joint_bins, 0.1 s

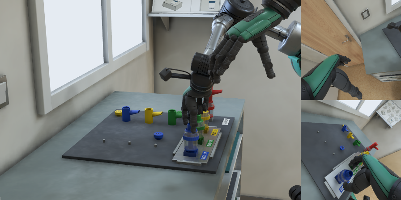R joints 123 13 -117 91 -78 104 -24, 470 -81 111, 1 1 -100, 4 -100 -1, 55, tips 15 12 124, 23 82 126, 6 82 125, -10 40 66, -21 40 60. L joints 111 69 -60 116 87 -103 46, 422 266 336, -1 0 -100, -100 -3 1, 96, tips 15 12 123, 21 -106 124, 4 -106 125, -13 -107 122, -28 -104 102. Torso joints 262. Base. Camera 678 1174 553, -7 -96 -28, -100 8 -2

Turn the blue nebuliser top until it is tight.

132 138 128 146 109 114 101 146 128 128 128 128 128 128 128 128 128 128 128 128 128 128 128 128 127 128 128 128 128 128 255 128 128 128 128 128 128 128 128 128 128 128 128 128 128 128 128 128 128 128
